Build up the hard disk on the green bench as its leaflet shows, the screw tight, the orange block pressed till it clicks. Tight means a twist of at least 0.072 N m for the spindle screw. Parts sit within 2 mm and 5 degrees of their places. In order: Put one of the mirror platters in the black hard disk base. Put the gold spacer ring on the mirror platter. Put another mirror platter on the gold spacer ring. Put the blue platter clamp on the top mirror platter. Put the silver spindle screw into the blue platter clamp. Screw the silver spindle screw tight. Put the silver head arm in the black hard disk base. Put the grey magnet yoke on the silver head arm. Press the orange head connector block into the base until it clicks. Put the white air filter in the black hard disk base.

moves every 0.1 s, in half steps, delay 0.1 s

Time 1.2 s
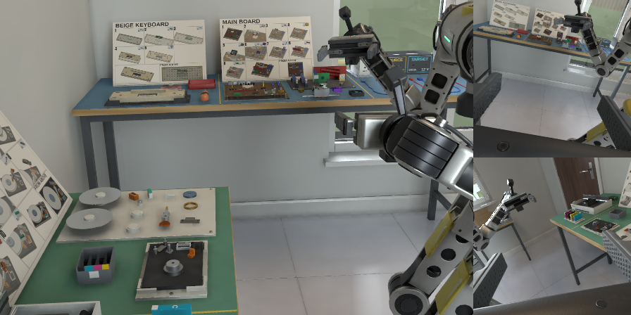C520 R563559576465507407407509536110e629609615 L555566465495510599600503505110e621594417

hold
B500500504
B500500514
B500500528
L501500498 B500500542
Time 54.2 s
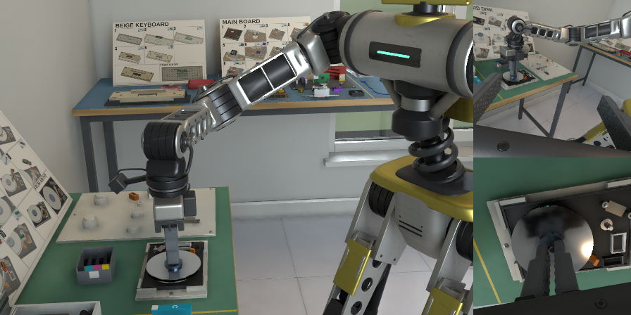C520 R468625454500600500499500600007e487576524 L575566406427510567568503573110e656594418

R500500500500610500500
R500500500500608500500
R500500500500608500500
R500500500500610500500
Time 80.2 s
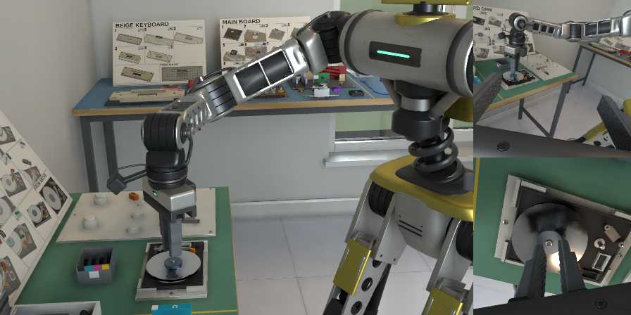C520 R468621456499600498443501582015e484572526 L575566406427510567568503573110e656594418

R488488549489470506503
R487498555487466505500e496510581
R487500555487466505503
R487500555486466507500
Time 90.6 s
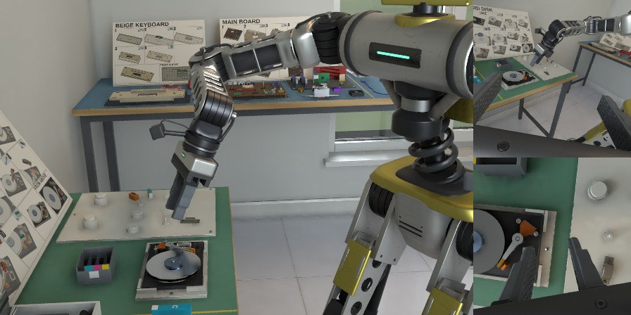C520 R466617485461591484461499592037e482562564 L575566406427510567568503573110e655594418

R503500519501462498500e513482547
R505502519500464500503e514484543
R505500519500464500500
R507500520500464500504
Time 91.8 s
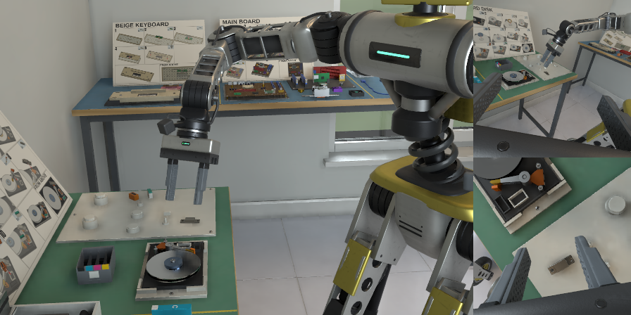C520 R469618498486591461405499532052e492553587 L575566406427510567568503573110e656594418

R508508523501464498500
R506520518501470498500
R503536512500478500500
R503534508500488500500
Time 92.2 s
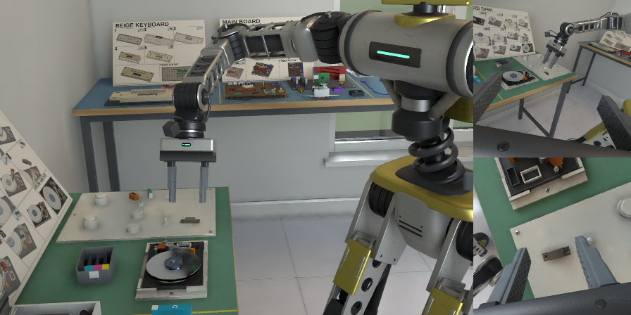C520 R471621502497591460400500508052e495552591 L575566406427510567568503573110e656594418

R501518503
hold
R500500500
hold
R500506500500500500496
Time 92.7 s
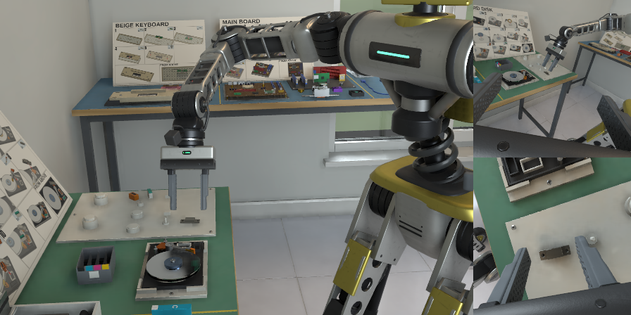C520 R471624503498591459400500505052e495553590 L575566406427510567568503573110e656594418

R502520501500498500500
R502530501
R502528501
R500520500
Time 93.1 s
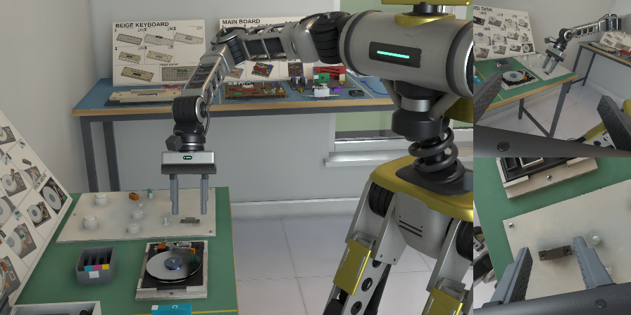C520 R471628503499591459400500504048e494555590 L575566406427510567568503573110e656594418

R500512500
R500506500
hold
hold
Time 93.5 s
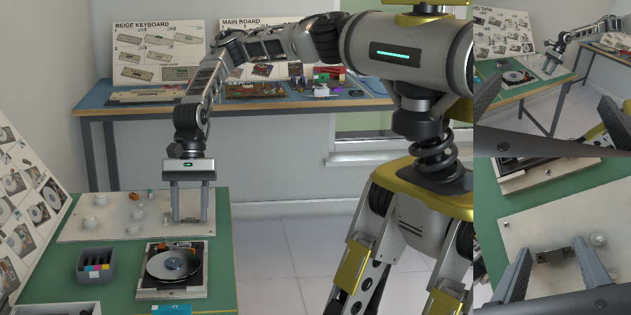C520 R471631503499591459400500504048e494556589 L575566406427510567568503573110e656594418

R500500500500500500485
hold
hold
hold
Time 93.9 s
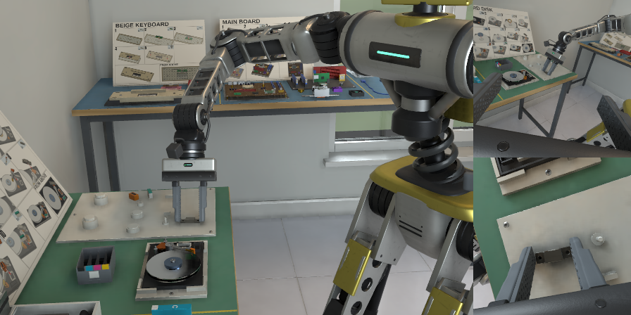C520 R471631503499591459400500504040e494556589 L575566406427510567568503573110e656594418

R500500500500500500492
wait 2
R500478500
R500458500500502500500
R497448497500508500500
R495450491500514500500
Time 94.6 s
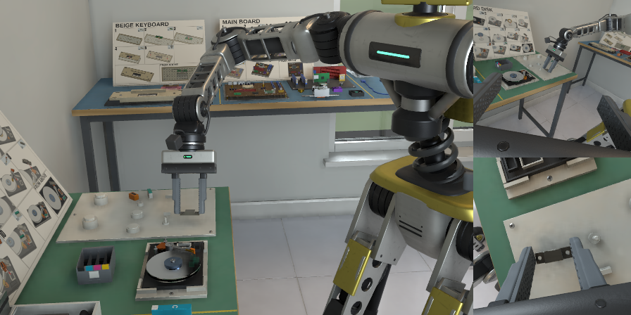C520 R471624502497591459400500507040e495553591 L575566406427510567568503573110e656594418

R493462486500524500500
R491476481500532500500
R492488479500536500500e486500481
R490494478500536500500e484500480
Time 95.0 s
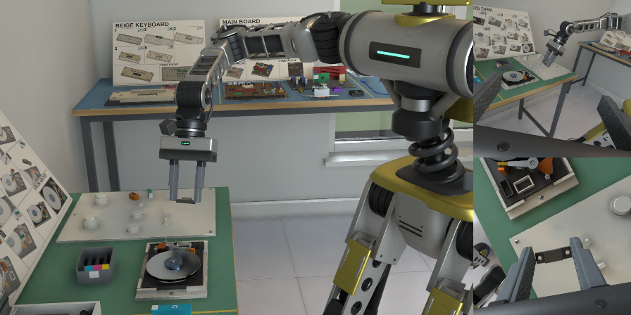C520 R469618499489591461404500528040e493553589 L575565406427510567568504573110e655594418

R491496481500534500500
R491498481500536500500
R491500481500536500500
R491500481500536500500
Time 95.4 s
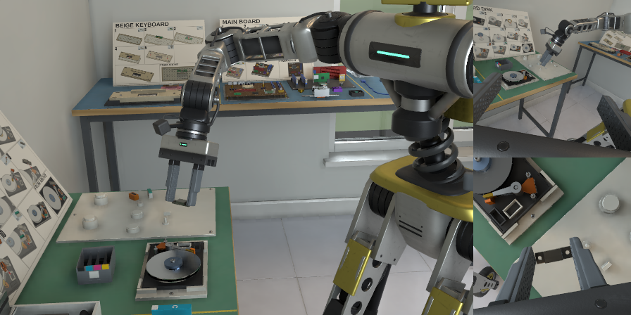C520 R467617494479591465415500553040e490554584 L575566406427510567568503573110e656594418

R490500483499536502500
R491500481499536502500
R493500482500536500500
R492500483500536500500
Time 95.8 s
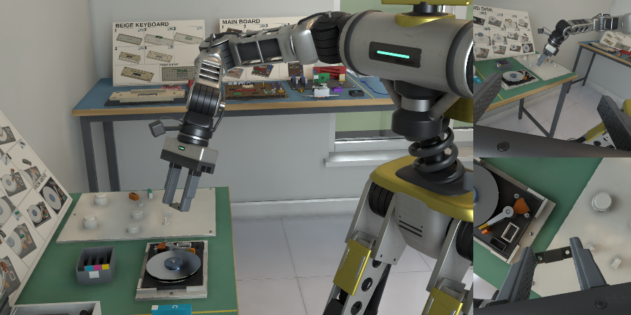C520 R465617490470591472432500574040e486557577 L575566406427510567568503573110e656594418

R492500483500536500500
R493500482500536500500e483506462
R493500482500534500500
R492500483500534500500
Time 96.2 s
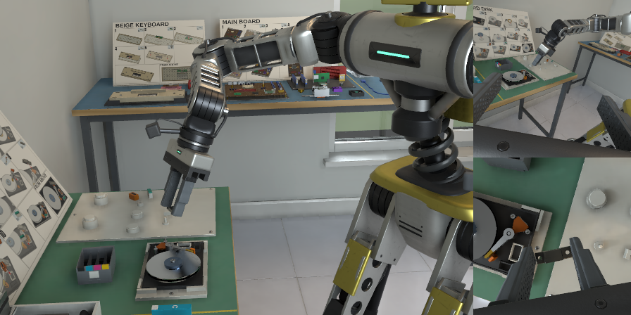C520 R464617487464591480452500587040e484559571 L575566406427510567568503573110e656594418

R492500483500536500500
R494500482500536500500
R494500482500536500500
R494500482500536500500
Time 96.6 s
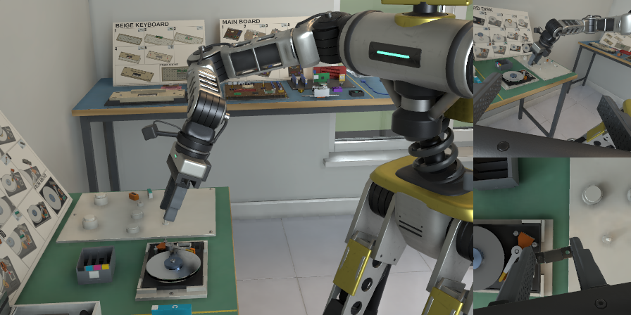C520 R462617483460591492480500598040e481562560 L575566406427510567568503573110e656594418

R494500482500534500500
R494500482500534500500
R494500484500536500500
R494500484500536500500
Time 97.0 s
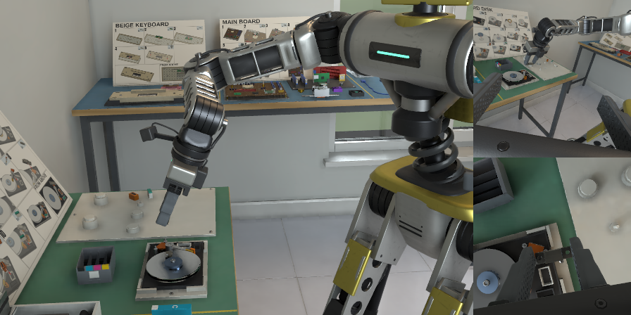C520 R461618479459591503507500600040e480564550 L575566406427510567568503573110e656594418

R494502482500534500500
R494504482500534500500
R494506482500536500500
R496510483500534500500
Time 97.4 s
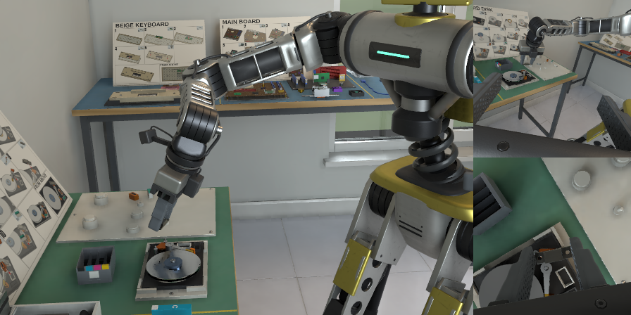C520 R459618476461591512530500595040e480566543 L575566406427510567568503573110e656594418

R498524488500526500500
R499536493500514500500
R499526497499506502500e502504490
hold
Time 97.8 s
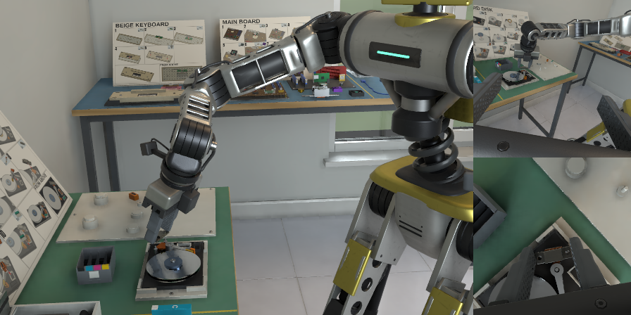C520 R459624474464591519545500589040e481569536 L575566406427510567568503573110e656594418

R500500500500500500500
hold
hold
R500506500
